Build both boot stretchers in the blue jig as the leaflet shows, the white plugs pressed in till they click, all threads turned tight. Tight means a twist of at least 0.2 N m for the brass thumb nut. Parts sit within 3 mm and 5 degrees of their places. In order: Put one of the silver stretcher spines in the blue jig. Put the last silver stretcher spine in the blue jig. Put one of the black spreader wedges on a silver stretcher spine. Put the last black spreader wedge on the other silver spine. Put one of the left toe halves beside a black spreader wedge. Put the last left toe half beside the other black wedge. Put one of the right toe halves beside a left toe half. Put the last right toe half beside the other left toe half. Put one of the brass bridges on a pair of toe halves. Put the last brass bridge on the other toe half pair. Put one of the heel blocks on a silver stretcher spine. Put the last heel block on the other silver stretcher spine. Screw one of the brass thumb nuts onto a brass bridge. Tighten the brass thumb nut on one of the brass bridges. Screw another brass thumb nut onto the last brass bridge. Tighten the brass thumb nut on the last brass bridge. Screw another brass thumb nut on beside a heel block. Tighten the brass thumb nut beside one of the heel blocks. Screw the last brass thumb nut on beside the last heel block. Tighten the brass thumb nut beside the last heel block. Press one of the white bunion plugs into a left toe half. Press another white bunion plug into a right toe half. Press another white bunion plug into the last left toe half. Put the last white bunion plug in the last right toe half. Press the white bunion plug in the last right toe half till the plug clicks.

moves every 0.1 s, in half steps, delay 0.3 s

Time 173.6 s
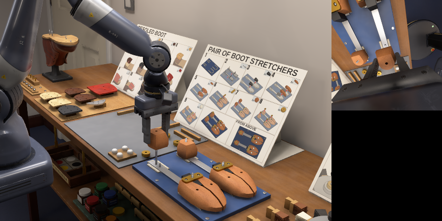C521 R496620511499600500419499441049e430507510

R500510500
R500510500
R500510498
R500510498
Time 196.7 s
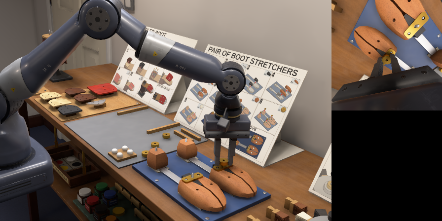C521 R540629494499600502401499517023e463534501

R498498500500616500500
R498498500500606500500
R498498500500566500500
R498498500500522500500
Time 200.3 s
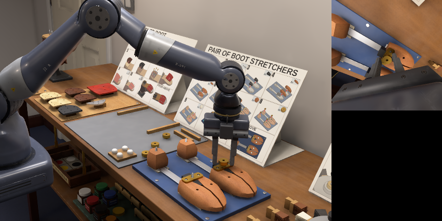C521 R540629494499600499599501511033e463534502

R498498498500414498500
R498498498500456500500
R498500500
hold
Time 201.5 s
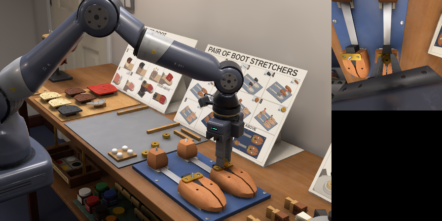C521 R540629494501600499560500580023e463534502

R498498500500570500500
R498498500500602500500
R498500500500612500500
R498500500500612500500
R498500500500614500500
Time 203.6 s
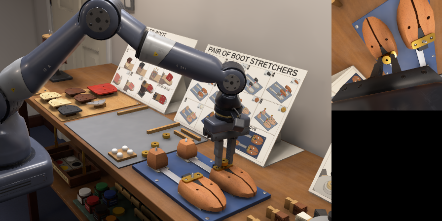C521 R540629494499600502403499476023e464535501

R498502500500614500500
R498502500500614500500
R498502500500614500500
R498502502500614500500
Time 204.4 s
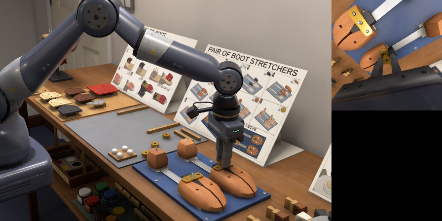C521 R540629494501600501480500598023e463533502

R500502500500498500510
hold
hold
R498498500
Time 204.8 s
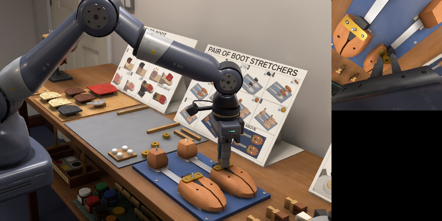C521 R540629494501600501486500599025e463533502

R498496500500492500500
R498496500500454500500
R498498500500412500500
R498500500500390500500
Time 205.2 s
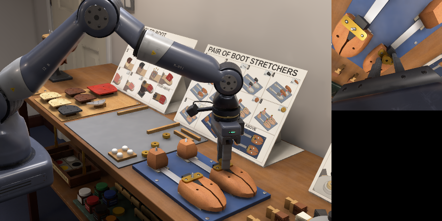C521 R540629494501600501483500599033e463534502

R498498500500388500500
R498498500500388500500
R498498500500386500500
R498498500500388500500
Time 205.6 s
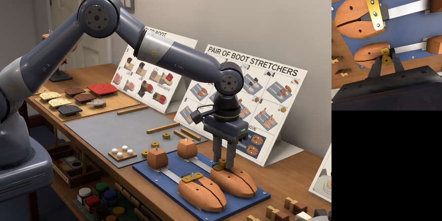C521 R540629495500600502415499552033e463534502

R498498500502388500500
R500498498502386500500
R500498498500386500500
R498498500500386500500
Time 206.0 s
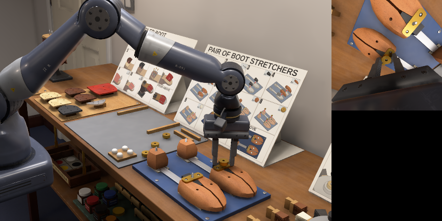C521 R540629495499600502402499482033e464535501

R496498501500386500500
R498498500500388500500
R498498500500386500500
R498500500500388500500
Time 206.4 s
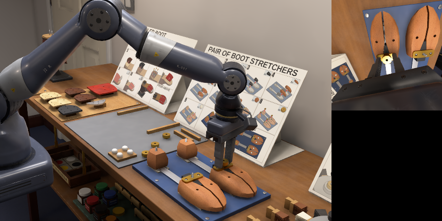C521 R540629494498600501448500414033e464535501

R498500500500386500500
R498498500500386500500
R498498498500386500500
R498498498502388500500
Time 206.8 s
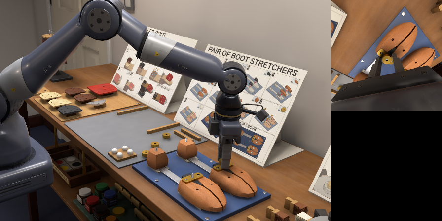C521 R540629495497600499540501408033e464535502

R498498500502388500500
R500498500500388498500
R500498500500386498500
R498498500500386500500
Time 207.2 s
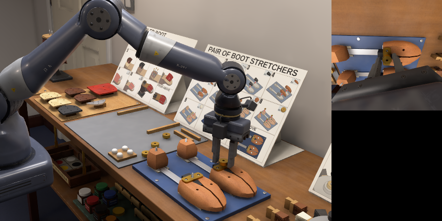C521 R540629494498600499591501459033e464535502

R498498498500388500500
R498498500500388500500
R498498500500394500500
R498498500500434500500
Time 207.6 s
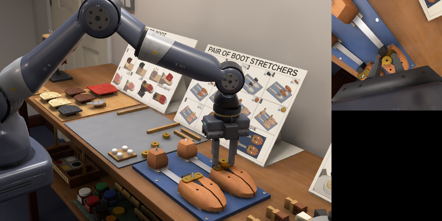C521 R540629494500600499591501541033e463534502

R498498498500476500500
hold
hold
R498500500500500500467
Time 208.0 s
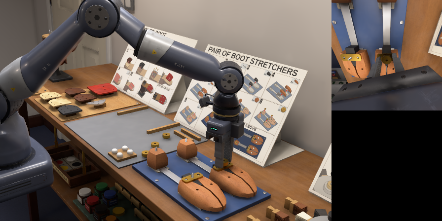C521 R540629494500600499560500580033e463534502

hold
hold
R498498500
R498498500500508498500
R498498500500546498500
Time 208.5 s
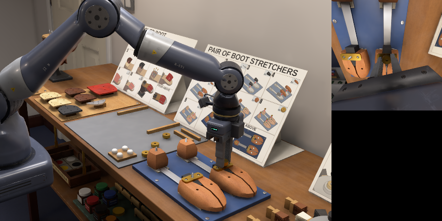C521 R540629494500600499559500580023e463534502

R498498500500590500500
R500498500500610500500
R498498500500612500500
R498498500500614500500
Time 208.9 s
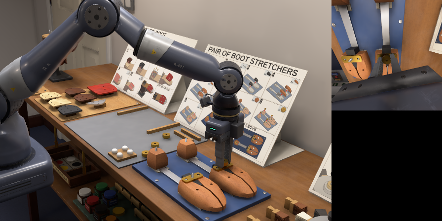C521 R540629494501600499577500564023e463534502

R498498500500614500500
R498498500500614500500
R498498500500616500500
R498500500500616500500
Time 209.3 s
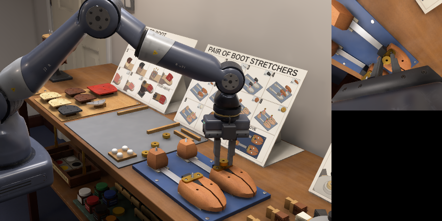C521 R540629494499600499597501476023e464535502

R498500500500612500500
R498500500500612500500
R498500500500614500500
R498500500500614500500
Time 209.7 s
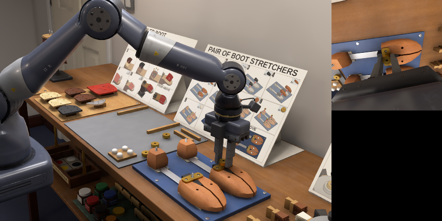C521 R540629494498600500555501417023e464535502

R498500500500614500500
R498500500500612502500
R498500500500614502500
R498500502500614500500
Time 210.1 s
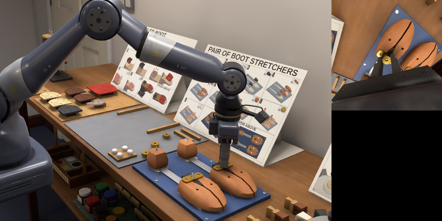C521 R540629494498600501474500403023e464535502

R498500502500612500500
R498500502500612500500
R498500500500612500500
R498500500500614500500
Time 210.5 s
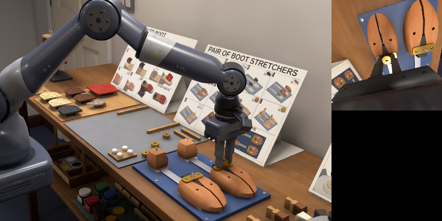C521 R540629494499600502410500456023e464535501

R498500500500612500500
R498500500500614502500
R498502500500612502500
R498502500500612500500
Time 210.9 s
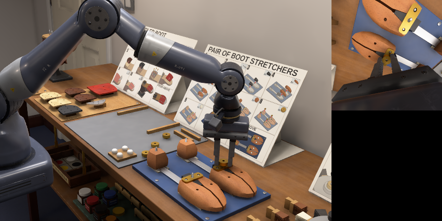C521 R540629494500600502407500538023e463534501

R498502500500606500500
R498500500500566502500
R498500500500524500500
R498500500500504500500
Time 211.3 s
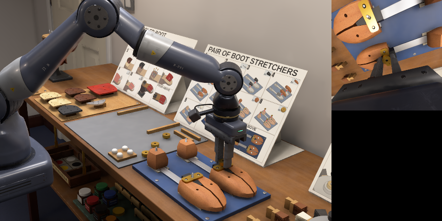C521 R540629494501600501474500597023e463534502

hold
R498500500500500500510
hold
hold
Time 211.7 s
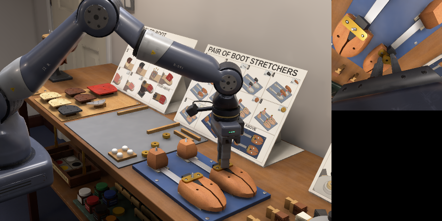C521 R540629494501600501485500599023e463534502

R500498500
R500498500500492500500
R500498500500454500500
R498498500500412500500
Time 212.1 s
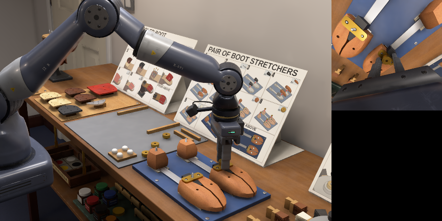C521 R540630494501600501485500599033e463534502

R498498500500390500500
R498498500502388500500
R498498498502388500500
R498498498500388500500
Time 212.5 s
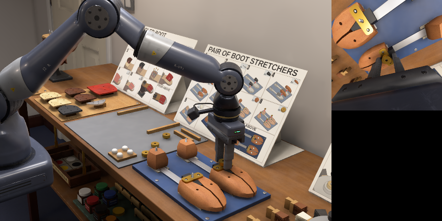C521 R540630494501600501444499583033e463534502

R498498500500388500500
R498498502500386500500
R498498500500386500500
R498498500500386500500
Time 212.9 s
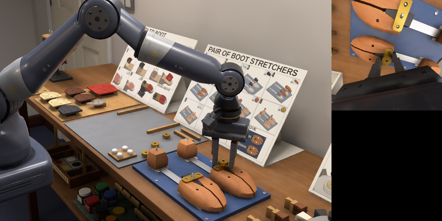C521 R540630494499600502401499514033e464535501

R498500500500386500500
R498500500502386500500
R498498500502388500500
R498498498500386500500
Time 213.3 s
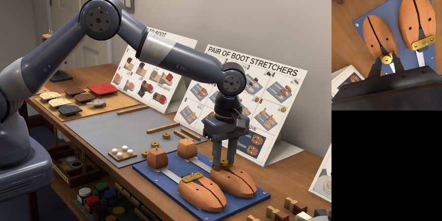C521 R540629494498600501425499434033e464535502

R498498500500386498500
R500498500500388500500
R500498498500388500500
R498498500500386500500
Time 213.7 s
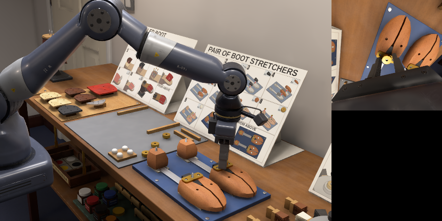C521 R540630494498600500510500400033e464535502

R498498500500386500500
R498498500500388500500
R498498498500388500500
R498498500500386500500
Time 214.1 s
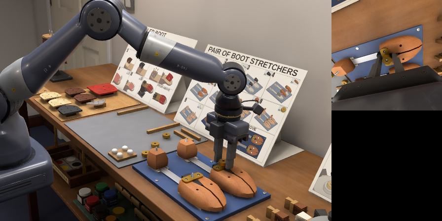C521 R540629494498600499574501433033e464535502

R498498500502386500500
R498498500502386500500
R500498498500386498500
R500498500500394498500
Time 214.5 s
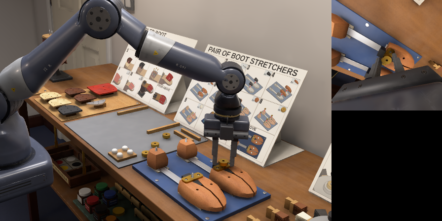C521 R540630495499600498599501511033e464534502

R498498500500434500500
R498498500500476500500
hold
hold
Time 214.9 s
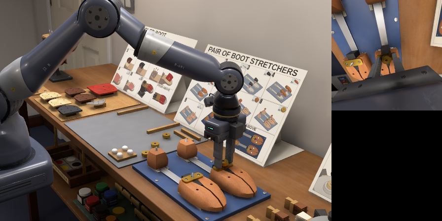C521 R540629494501600499563500578033e463534502

R498500500500502500467
hold
hold
R498498500
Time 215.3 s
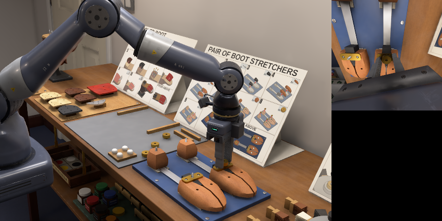C521 R540629494501600499559500581033e463534502

R498498500500508500500
R498498500500546500500
R498498500500588500500
R498498500500608500500
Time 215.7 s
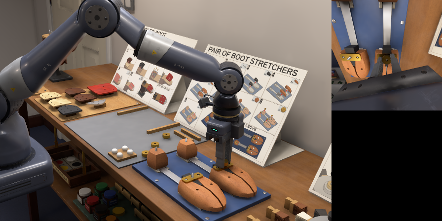C521 R540629494501600499561500579023e463534502

R498498500500610500500
R498498500500612500500
R498498500500612500500
R498498500500612500500
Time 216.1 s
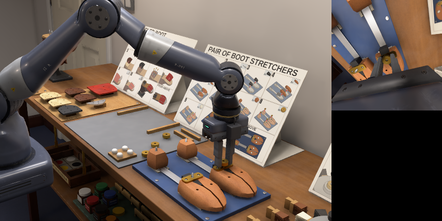C521 R540630494500600499598500518023e463534502

R498498500500614500500
R498498498500612500500
R498498498500610500500
R498498500500610500500
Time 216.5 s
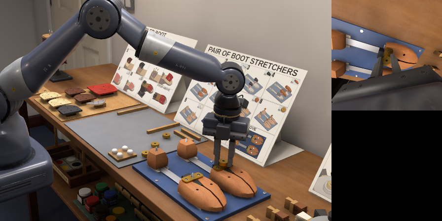C521 R540630494499600499579500439023e464535502

R498498500500612500500
R498498500500612500500
R498498500500612500500
R498498500500612500500
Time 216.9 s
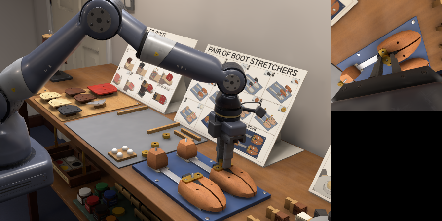C521 R540630494498600500518500402023e464535502

R498498500500614500500
R498498500500612500500
R498498500500614500500
R498498500500614500500
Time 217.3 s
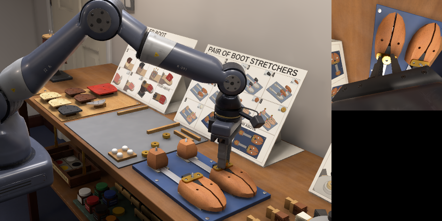C521 R540630494498600501440500420023e464535502

R498498500500614500500
R498498500500614500500
R498498500500606500500
R498498500500568500500
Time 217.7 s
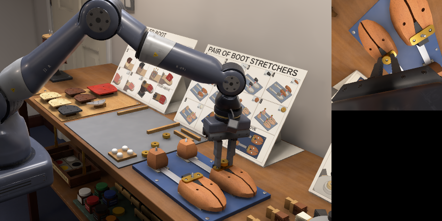C521 R540630494499600502400499502023e464535501

R498498500500526500500
hold
hold
R498498500500504500510
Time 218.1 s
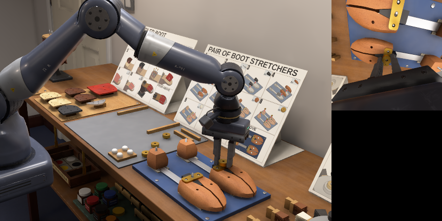C521 R540630494500600502412499548023e463534501

R498498500500504500509
hold
hold
hold
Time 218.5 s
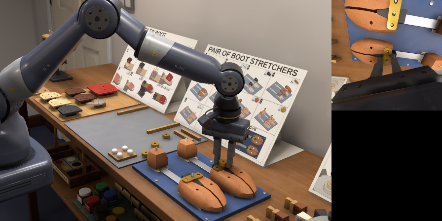C521 R540630494500600502413499550033e463534501

hold
R498484500
R494468503
R474456516
R452456530500494500507
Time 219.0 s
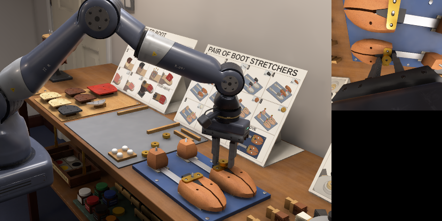C521 R540627494500600502414499550032e463534501

R450468531500472500500
R454486528500448500500
R447494533500436500500
R434496541500434500500
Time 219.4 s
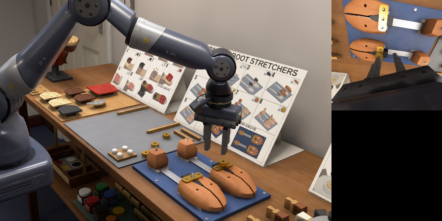C521 R533620499500600502410499543039e456525504

R425498549498434500500
R419500552498434500500
R414498555500434500500
R417498552500436502500
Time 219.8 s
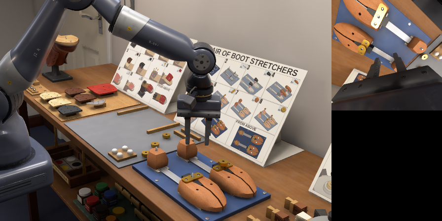C521 R519620508500600501400500495039e446517508

R423502549500434502500
R434506541500436500500
R445510535500440500500
R454520530500446500500
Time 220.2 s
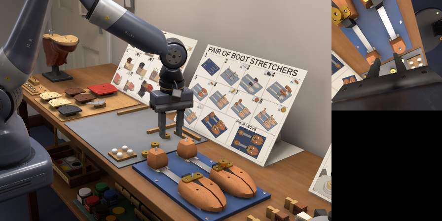C521 R500620521499600500418499442039e435510513

R458546527500466500500
R460566525
R474560516
R489544506
